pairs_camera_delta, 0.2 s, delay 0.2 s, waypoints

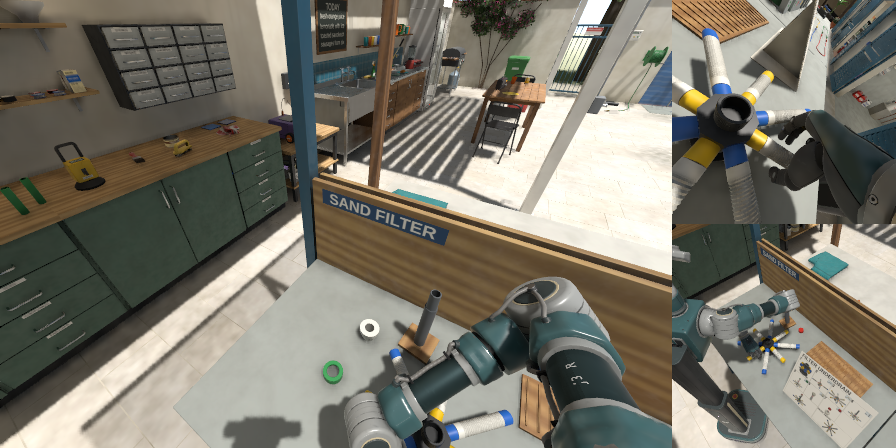R 147 496 492, 0 79 61, 84 33 -43, 44, tips 15 17 124, 24 76 125, 6 76 125, -10 40 66, -21 39 59. Base. Camera 768, 0 -79 -61

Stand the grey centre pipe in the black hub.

position x=+10 y=-72 z=-5 rotation rx=+0.0 ry=+18.0 rz=+13.3 grip=+1 thumb thumb_x=+0 thumb_y=-1 thumb_z=+0 index index_x=+0 index_y=+0 index_z=+0 middle middle_x=+0 middle_y=+1 middle_z=+0 ring ring_x=+0 ring_y=+1 ring_z=+0 little little_x=+0 little_y=+0 little_z=+0 | base forward=-1 left=-1 turn_left=+0.0
